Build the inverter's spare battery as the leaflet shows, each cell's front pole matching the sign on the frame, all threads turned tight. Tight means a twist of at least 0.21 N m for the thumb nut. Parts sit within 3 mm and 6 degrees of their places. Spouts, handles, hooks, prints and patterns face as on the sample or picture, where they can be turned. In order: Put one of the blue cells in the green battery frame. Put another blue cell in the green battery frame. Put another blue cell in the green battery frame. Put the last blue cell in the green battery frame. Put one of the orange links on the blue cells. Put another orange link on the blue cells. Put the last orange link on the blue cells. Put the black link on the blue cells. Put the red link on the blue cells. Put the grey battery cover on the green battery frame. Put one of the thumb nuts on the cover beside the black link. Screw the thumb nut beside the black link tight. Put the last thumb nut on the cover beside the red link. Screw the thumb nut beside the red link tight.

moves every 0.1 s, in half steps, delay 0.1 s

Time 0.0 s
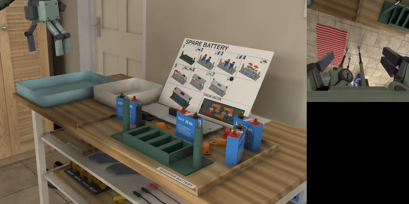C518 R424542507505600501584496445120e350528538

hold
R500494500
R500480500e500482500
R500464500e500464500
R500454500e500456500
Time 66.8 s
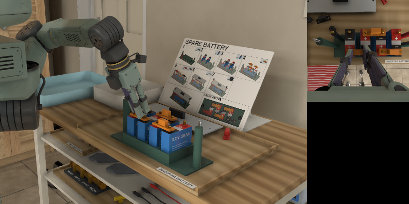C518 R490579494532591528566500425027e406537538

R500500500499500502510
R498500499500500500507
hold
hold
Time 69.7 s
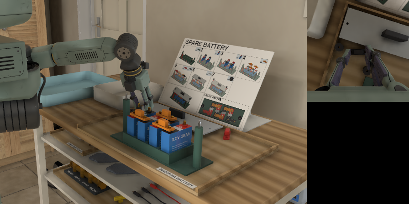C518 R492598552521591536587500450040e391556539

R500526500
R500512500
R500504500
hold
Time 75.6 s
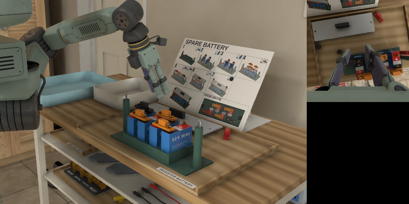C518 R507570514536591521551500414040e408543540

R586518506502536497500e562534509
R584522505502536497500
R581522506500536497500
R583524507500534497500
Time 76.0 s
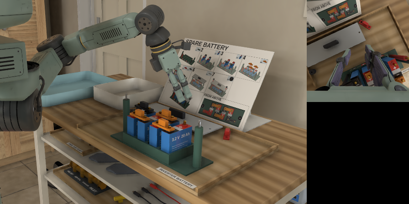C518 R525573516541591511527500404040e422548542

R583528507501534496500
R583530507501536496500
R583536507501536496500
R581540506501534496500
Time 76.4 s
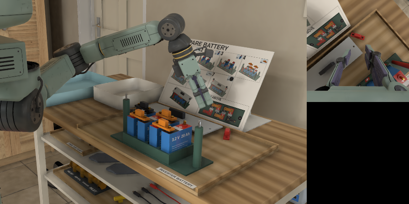C518 R543579517544590500500499400040e435554541

R573550504501532498500
R561554504501526498500
R537552504500516497500
R516542501
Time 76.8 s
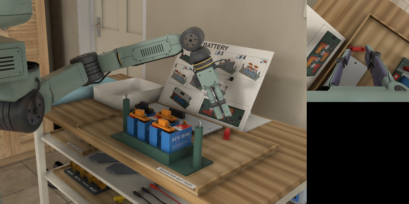C518 R559589518543590489477499403040e447561539

R503526502501502498500
R500510500
hold
hold
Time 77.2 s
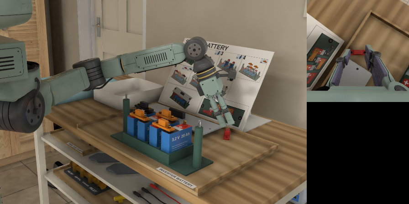C518 R561594518544589488474500404040e448565538

hold
R500520500
R500538500500498500494
R500538500
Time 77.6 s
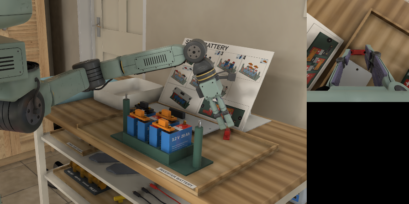C518 R561597518544589488474500403040e448566539

R501524498
R500512500
hold
hold
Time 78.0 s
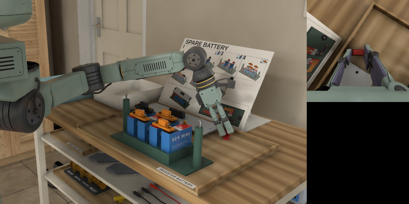C518 R561602518544589488475500403034e447569539

R500500500500500500481
hold
hold
hold
hold
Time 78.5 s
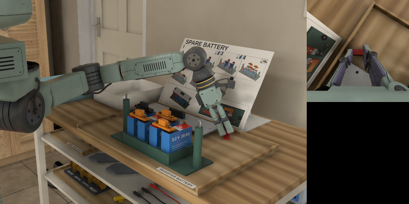C518 R561602518544589488475500403028e447569539

hold
hold
hold
R498472499
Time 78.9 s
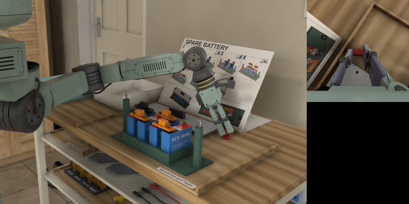C518 R561602518544589488475500403027e447569539

R495444494500496500500
R485430480500486500500
R474432464500478500500e489462502
R465442456500470500500
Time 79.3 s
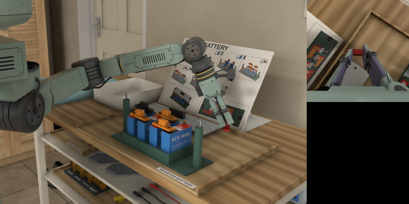C518 R559592516545589490479500402027e447563539

R461450451500466500500
R459456450499466502500
R459458450499466502500
R458462449499464502500
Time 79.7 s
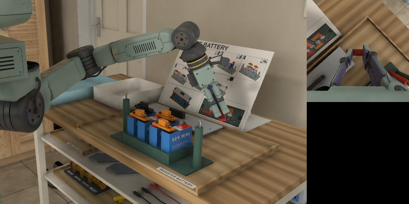C518 R551581506546589502503500400027e444554539

R458468449500464500500
R461470448500464500500
R459470447499464502500
R459472447499464502500e518456481
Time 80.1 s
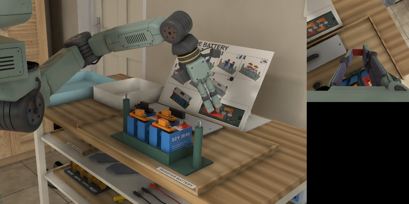C518 R542573495544589514530500405027e444543537

R459476450499466502500
R459482450499466502500
R461490451500466500500
R467502457500470500500
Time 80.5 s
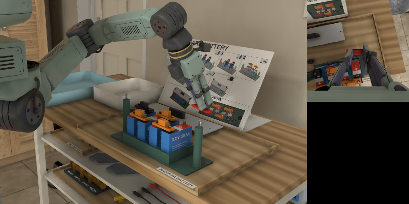C518 R533568484538589525554500416027e447533532

R473514469499478502500
R484524481499486502500
R494530491
R500522497
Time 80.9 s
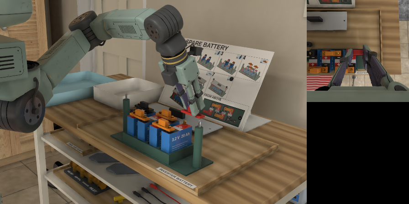C518 R527571477534589531568500426027e451528528

R500510500498500499500
hold
R500500500
hold
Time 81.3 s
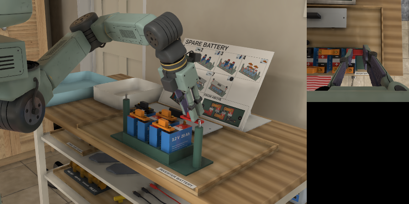C518 R527574476534589531568499427027e451529528

hold
R500506500
R498514499503500500500
R498518499
R500520500
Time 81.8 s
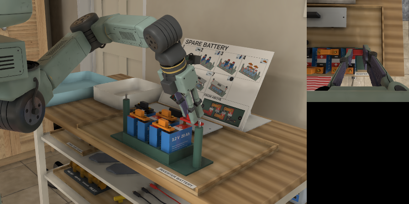C518 R527576476534589532568500427027e451529528

R500522500
R500526500
R500528500
R500524500
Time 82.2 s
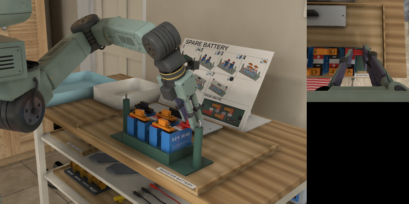C518 R527579476535588532568500427027e452530529

R500524500
hold
hold
R500512500
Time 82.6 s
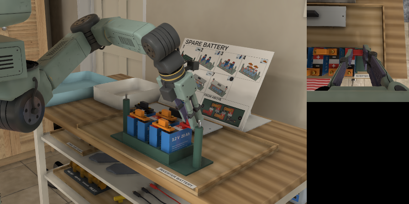C518 R527579476535588533568500427027e452530529

R500502500
R500500500
R500500500499500502510
R500500500499500502507
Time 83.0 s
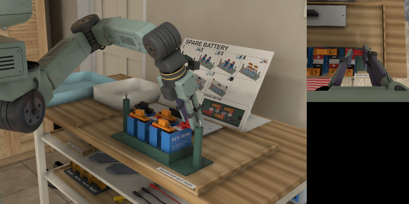C518 R527579476534588532568500427027e452530529

hold
hold
hold
hold
R500468503
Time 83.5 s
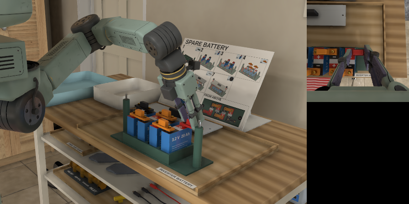C518 R527579476534589531568500427034e452530529

R500438507500500500540e491484496
R497438525500500500540
R497458549500500500540
R495484577500500500540
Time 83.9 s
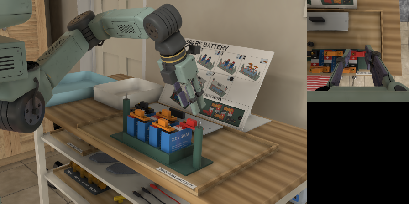C518 R527568480534589531568500427044e449528529

R494508596500500500538
R494520606
R495522609
R493522607499500502500
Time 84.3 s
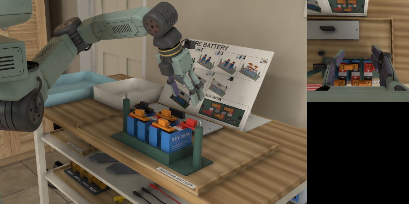C518 R525569500534589531568500426078e437533535

R493522607e448542522
R494524610e453542518
R494526606
R494530603500498500500
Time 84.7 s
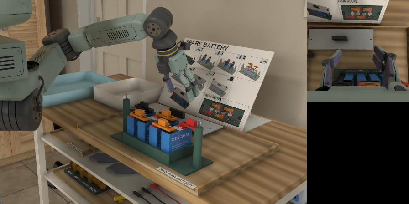C518 R524574524533590530568500426086e425542540

R493536600
R494546589500500500500
R494554574
R497550547
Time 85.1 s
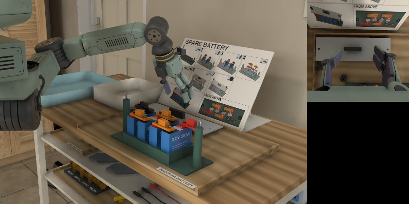C518 R523583545532590529568499427086e418550542

R499544519
R500526503
R500510500
R500502500
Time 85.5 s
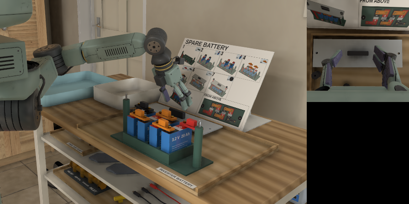C518 R523591549532590530568500427086e415555543

hold
hold
R501522498
R500540497500500500490
R500542500
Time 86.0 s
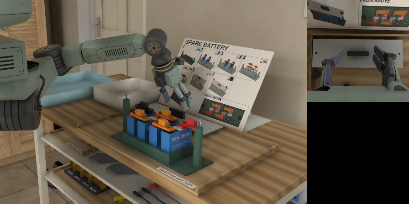C518 R523593549532590530568500427086e415556543

R500528500
R498516499
hold
hold
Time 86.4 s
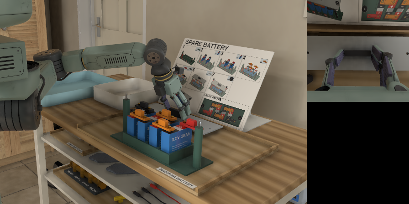C518 R522600549532590530568500427076e414559544

R500500500500500500482
hold
hold
hold
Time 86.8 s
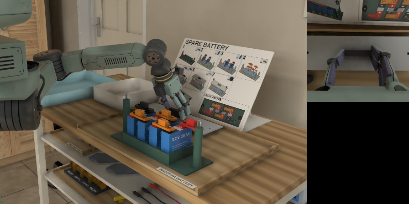C518 R522600549533590530568500427070e414560544

hold
hold
hold
hold
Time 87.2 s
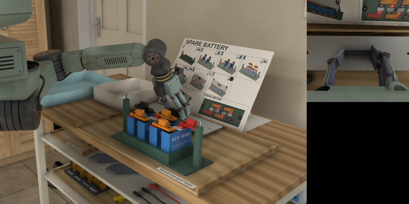C518 R522600549533590530568500427070e414560544

R499468494
R497438483
R490420459
R481420436
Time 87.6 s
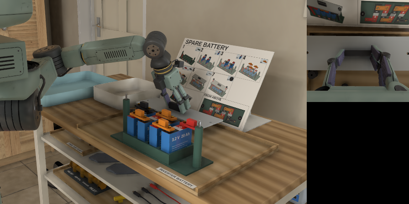C518 R522591547532590530568500427070e415556543

R476426422
R473432413e506460492
R474440408e511462491
R473442406e515458489
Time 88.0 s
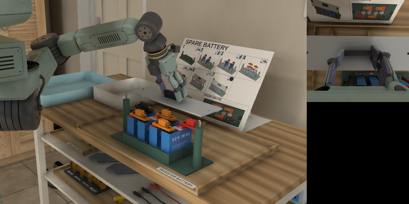C518 R516576529533590530568500427070e415547542

R473448406
R471448402499502502500
R471454402
R471462402
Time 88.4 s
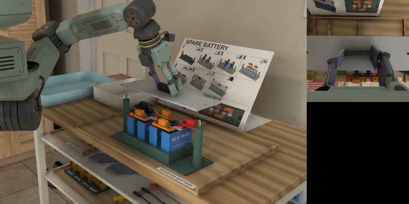C518 R510565508532590530568500426070e418537539

R476482415
R481500433
R487518456
R495530479e509510504
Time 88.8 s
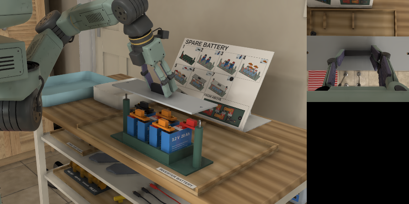C518 R505562492532590530568500426070e423529535

R499524494e507516507
R501510498e502508504
hold
hold
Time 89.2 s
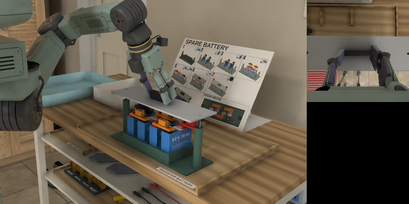C518 R505566490532590529568500426070e424531536

hold
R498506499
R497512498501500498500
R498516499
R500518500
